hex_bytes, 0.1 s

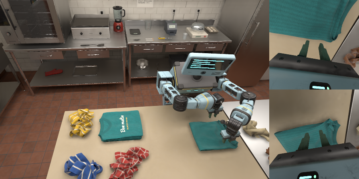R 688 1072 884, 16 99 1, 98 -16 11, 34. L 709 1069 648, 16 99 1, 98 -16 10, 34. Base. Camera 2004, 2 67 75, 100 -3 0

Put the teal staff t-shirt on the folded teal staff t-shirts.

7F27177ED84580B802A957FF71B7EF8467FC7FBA7F800800800
